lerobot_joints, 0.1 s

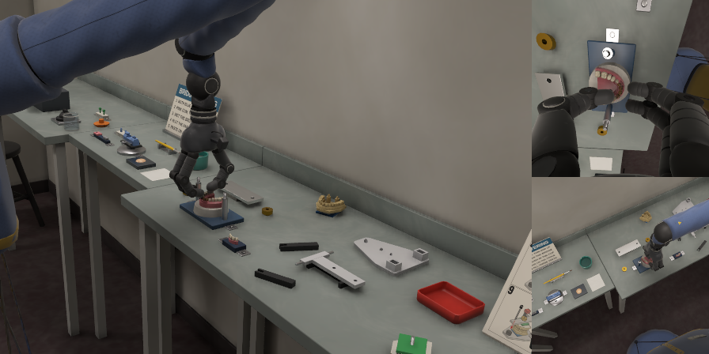R joints 119 29 -120 127 -63 11 -1, 595 -101 884, 1 0 -100, -100 -8 -1, 18, tips 0 -21 159, 15 20 161, -15 19 160. Torso joints 588. Camera -23 -1300 1413, 52 78 -34, 84 -54 4
{"j1.pos": 119.2, "j2.pos": 29.3, "j3.pos": -120.2, "j4.pos": 127.2, "j5.pos": -63.5, "j6.pos": 10.8, "j7.pos": -0.9, "grip.pos": 12, "thumb_x.pos": 0.0, "thumb_y.pos": -20.8, "thumb_z.pos": 158.9, "index_x.pos": 15.2, "index_y.pos": 19.5, "index_z.pos": 160.6, "middle_x.pos": -15.2, "middle_y.pos": 19.2, "middle_z.pos": 160.3, "t1.pos": 587.6}

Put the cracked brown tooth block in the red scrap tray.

{"j1.pos": 118.2, "j2.pos": 29.2, "j3.pos": -120.5, "j4.pos": 127.1, "j5.pos": -63.3, "j6.pos": 9.6, "j7.pos": -1.0, "grip.pos": 12, "thumb_x.pos": 0.0, "thumb_y.pos": -20.4, "thumb_z.pos": 158.1, "index_x.pos": 15.2, "index_y.pos": 19.8, "index_z.pos": 160.7, "middle_x.pos": -15.2, "middle_y.pos": 19.5, "middle_z.pos": 160.4, "t1.pos": 587.7}
